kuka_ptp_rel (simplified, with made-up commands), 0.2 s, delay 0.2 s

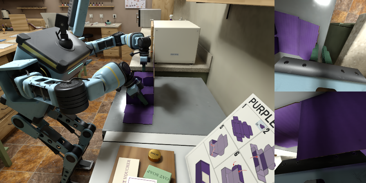R joints 132 30 -95 109 -119 79 -100, 594 -88 21, 58 4 -81, -6 100 0, 2. L joints 137 53 -94 100 100 -92 53, 532 287 33, 0 -5 -100, -9 99 -5, 14. Torso joints 284. Base. Camera 683 -837 491, -15 87 -48, 98 17 0

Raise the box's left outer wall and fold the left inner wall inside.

R: GRIP(0.3)
L: PTP_REL {A1 -0.02, A2 -0.08, A3 2.56, A4 -1.12, A5 3.61, A6 0.97, A7 -0.29}
L: GRIP(14.2)
